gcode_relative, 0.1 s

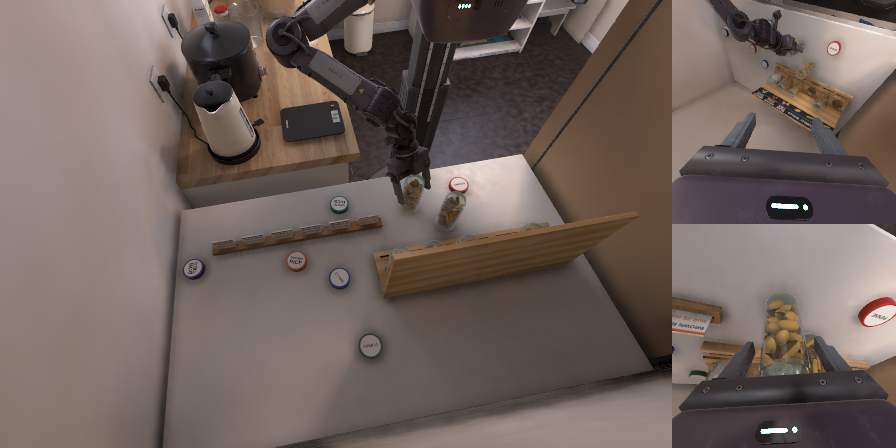R 448 -179 83, 44 22 -87, -44 90 0, 86. L 333 66 543, 46 -45 -76, -9 84 -54, 80. Base. Camera 971 -427 862, -50 1 -87, 10 99 -4

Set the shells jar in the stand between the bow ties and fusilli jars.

T1 G91 G1 X0.0 Y0.0 Z0.0 A0.0 B0.0 C0.0 S72.7
